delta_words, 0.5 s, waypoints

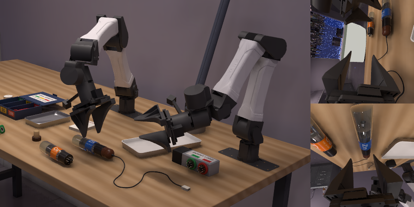R -175 556 1521, 38 87 -32, 62 2 78, 59. L -19 502 1427, -95 29 -11, 27 95 16, 58. Camera 631, 1 29 96, 100 -5 0

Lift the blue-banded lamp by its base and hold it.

R right 17 down 27 away 1 tipnear 1 cw 3 tipright 1
